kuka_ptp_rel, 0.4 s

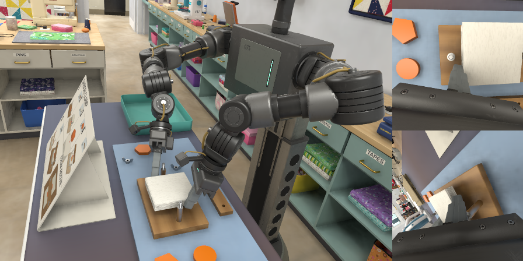R joints 79 0 -86 76 -49 -20 5, 606 159 76, 35 57 -74, -38 -64 -67, 0. L joints 108 45 -123 106 -52 -4 -56, 576 311 75, 31 -12 -94, -41 -91 -1, 0. Torso joints 771. Base. Camera 929 819 628, -50 -73 -47, -85 52 10

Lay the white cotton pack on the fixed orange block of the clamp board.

R: PTP_REL {A1 -1.19, A2 0.31, A3 -0.57, A4 0.53, A5 0.90, A6 -1.22, A7 -0.13}
R: GRIP(0.3)
L: PTP_REL {A1 -1.38, A2 0.20, A3 -0.12, A4 0.37, A5 1.16, A6 -1.44, A7 -0.74}
